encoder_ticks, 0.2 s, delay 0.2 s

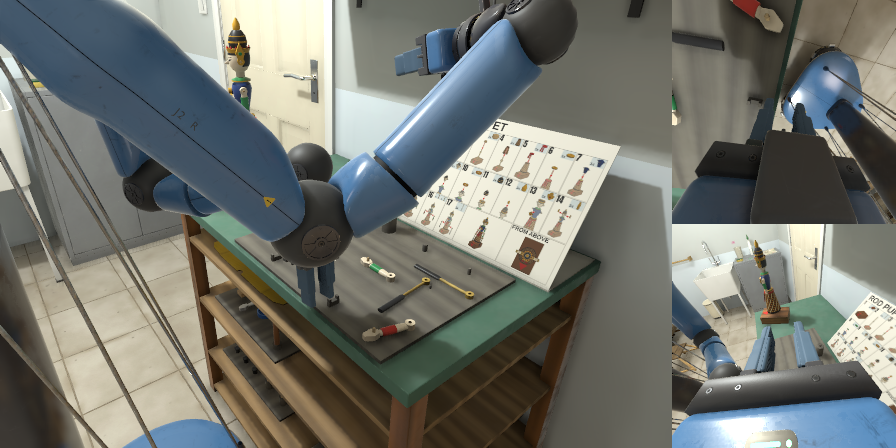R joints 4 35 100 86 -109 132, 542 -35 425, -12 95 -27, 99 13 1, 29. L joints -41 6 104 3 -106 -27, 378 -54 60, 2 -8 -100, -93 -37 1, 29. Torso joints 673. Base. Camera 190 -667 520, 30 84 -45, 94 -34 0
2091,2445,3183,3027,809,3545,29,1585,2117,3229,2080,844,1741,29,673,0,0,2048

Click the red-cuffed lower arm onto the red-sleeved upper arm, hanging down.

2091,2445,3182,3027,809,3545,29,1592,2154,3182,2088,841,1535,29,673,0,0,2048
